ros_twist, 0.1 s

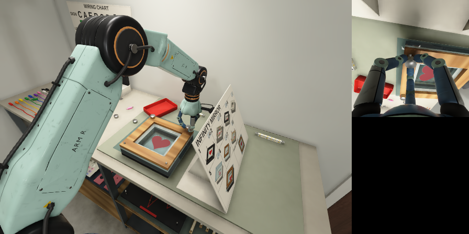R 422 -362 948, -2 0 -100, -58 81 1, 19, tips 0 -16 146, 14 9 146, -18 10 146. Base. Camera -147 -245 1445, 79 -8 -61, -7 -100 3

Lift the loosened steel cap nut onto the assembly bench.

twist: {linear: {x: 0.084, y: 0.142, z: 0.044}, angular: {x: 0.00, y: -0.01, z: -0.79}}
gripper: {position: 0.004}
thumb: {thumb_x: 0.000, thumb_y: 0.000, thumb_z: 0.000}
index: {index_x: 0.000, index_y: 0.000, index_z: 0.000}
middle: {middle_x: 0.000, middle_y: 0.000, middle_z: 0.000}
cmd_vel: {linear: {x: 0.000, y: 0.000}, angular: {z: 0.00}}
